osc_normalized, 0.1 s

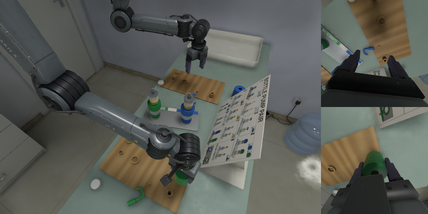R 463 -196 97, 0 0 -100, 99 -12 0, 59. L 314 322 184, 0 -1 -100, 57 82 -1, 80. Base. Camera 507 -407 724, -33 56 -76, 89 46 -4

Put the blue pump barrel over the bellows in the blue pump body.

[0.001, 0.001, 0.007, 0.000, 0.000, 0.000, 0.09, -0.071, 0.119, -0.096, 0.005, -0.001, 0.164, -0.71, 0.000, 0.000, 0.000]
